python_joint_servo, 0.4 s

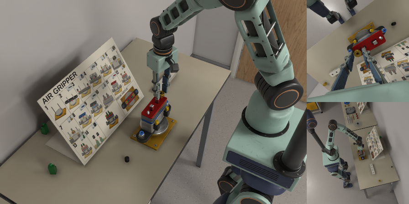R joints -42 25 -48 125 28 42 171, 412 0 187, 0 0 -100, 29 96 0, 31. Torso joints 435. Base. Camera -3 801 1054, 34 -61 -72, -87 -50 1
arm.servo_j([-0.727, 0.431, -0.845, 2.177, 0.492, 0.734, 2.990])
arm.gripper.move(0.031)
torso.move(0.435)
base.move(0.000, 0.000, 0.000)

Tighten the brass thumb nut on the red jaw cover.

arm.servo_j([-0.685, 0.411, -0.793, 2.175, 0.449, 0.725, 2.701])
arm.gripper.move(0.040)
